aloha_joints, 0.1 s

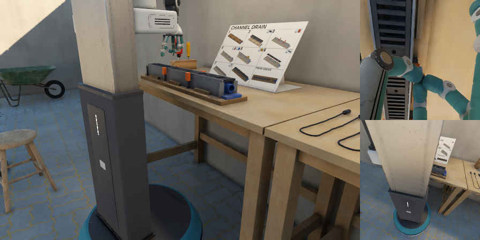R joints -28 21 134 -1 25 89, 390 177 1006, 1 0 -100, 50 -87 1, 5, tips 0 -9 133, 89 -29 145, 7 9 133, -6 9 133, -89 -29 145. Torso joints 823. Base. Camera -506 -831 1100, 64 69 -34, 73 -69 -1
[-0.495, 0.363, 2.334, -0.014, 0.437, 1.558, 0.03, 0.000, -0.009, 0.133, 0.089, -0.029, 0.145, 0.007, 0.009, 0.133, -0.006, 0.009, 0.133, -0.089, -0.029, 0.145, 0.823, 0.000, 0.000, 0.000]

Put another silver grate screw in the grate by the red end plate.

[-0.548, 0.378, 2.414, 0.014, 0.354, 1.597, 0.00, 0.000, -0.005, 0.129, 0.089, -0.028, 0.146, 0.003, 0.005, 0.129, -0.001, 0.006, 0.129, -0.089, -0.029, 0.146, 0.823, 0.000, 0.000, 0.000]
